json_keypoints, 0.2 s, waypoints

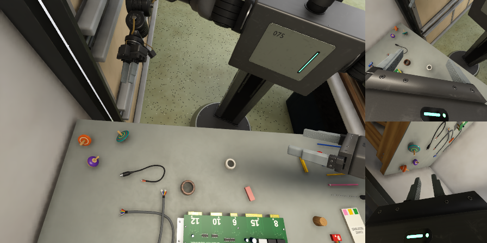R 429 -488 183, 87 25 -42, -2 87 48, 28. L 477 72 339, -17 -77 -61, -80 47 -37, 110. Camera 749 -168 724, -43 -11 -90, -42 90 9
{"right": {"points": [324.4, -517.6, 233.8, 429.5, -508.5, 171.8, 428.7, -466.6, 195.0]}, "left": {"points": [497.8, 164.6, 412.3, 425.4, 102.8, 314.6, 529.3, 41.5, 362.8]}}

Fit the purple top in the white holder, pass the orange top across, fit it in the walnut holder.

{"right": {"points": [384.5, -491.6, 247.4, 482.1, -499.6, 174.0, 490.8, -458.3, 196.6]}, "left": {"points": [498.3, 164.9, 412.1, 425.8, 103.1, 314.4, 529.7, 41.7, 362.6]}}
